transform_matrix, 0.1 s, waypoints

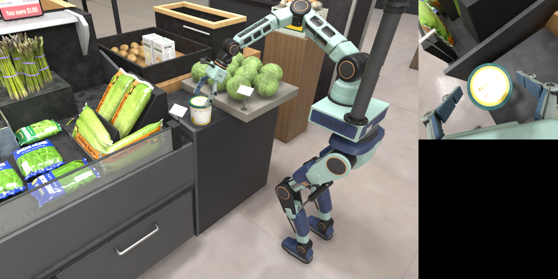R 544 401 918, 19 50 -84, 93 -36 0, 135. Camera -410 1216 1584, 60 -55 -58, -67 -74 0
matrix: 0.304 0.934 0.188 0.544 0.788 -0.358 0.501 0.401 0.535 -0.004 -0.845 0.918; gripper: 0.135

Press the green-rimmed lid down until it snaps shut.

matrix: 0.300 0.934 0.192 0.544 0.791 -0.357 0.497 0.400 0.533 0.003 -0.846 0.936
